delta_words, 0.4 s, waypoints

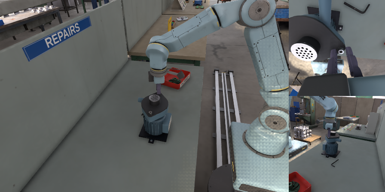R 38 462 639, 0 100 -1, -5 1 100, 20. Camera 648, -3 61 79, 100 6 0

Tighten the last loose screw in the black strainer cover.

R right 7 away 4 ccw 49
